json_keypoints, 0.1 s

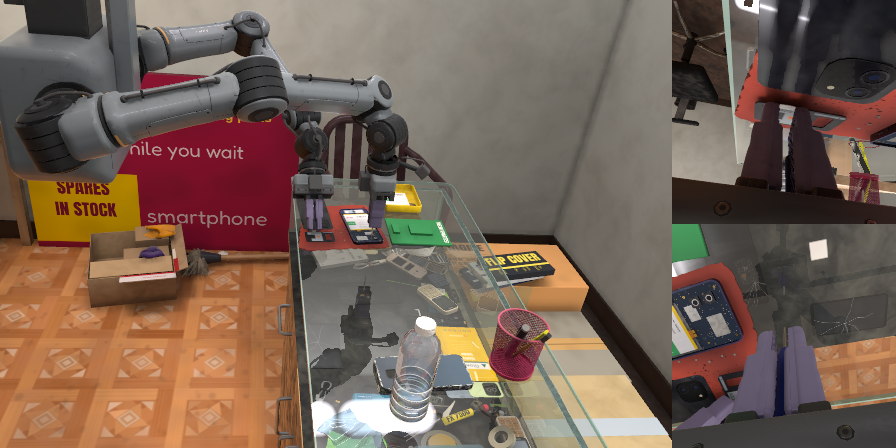R 633 -65 1061, 0 -1 -100, 2 -100 1, 9. L 508 33 984, 6 -68 -73, 100 9 0, 10. Base. Camera 387 -1226 1723, 12 86 -50, 99 -8 9
{"right": {"points": [632.5, -64.0, 1181.4, 632.7, -50.2, 1061.3, 633.3, -79.2, 1061.4]}, "left": {"points": [501.1, 114.5, 1072.0, 522.8, 34.4, 984.0, 492.8, 31.7, 984.2]}, "base": [0.0, 0.0, 0.000]}

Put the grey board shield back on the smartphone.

{"right": {"points": [632.6, -63.8, 1181.6, 632.9, -54.5, 1061.5, 633.3, -74.5, 1061.7]}, "left": {"points": [519.7, 114.5, 1084.0, 540.9, 34.4, 996.0, 513.5, 31.8, 996.1]}, "base": [-0.1, 0.0, 0.000]}
